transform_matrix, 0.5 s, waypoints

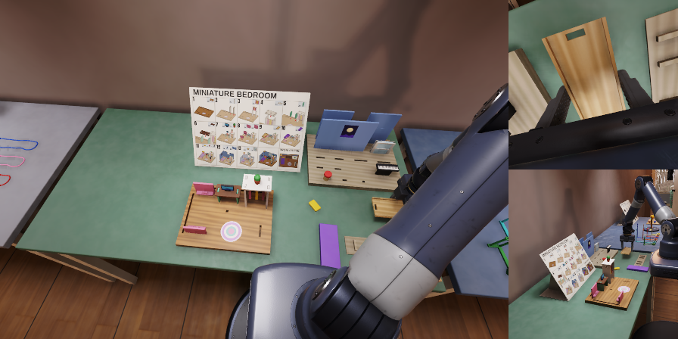R 407 -281 59, 0 0 -100, -100 0 0, 67. Base. Head 5 55. Camera 12 159 787, 57 5 -82, 10 -100 0
matrix: -0.002 -1.000 -0.003 0.407 -1.000 0.002 0.001 -0.281 -0.001 0.003 -1.000 0.059; gripper: 0.067
base: 0.000 0.000 0.000
head: 0.095 0.964

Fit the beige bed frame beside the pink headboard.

matrix: -0.357 -0.934 0.002 0.365 -0.934 0.357 0.002 -0.119 -0.002 -0.001 -1.000 0.160; gripper: 0.058
base: 0.000 0.000 0.001
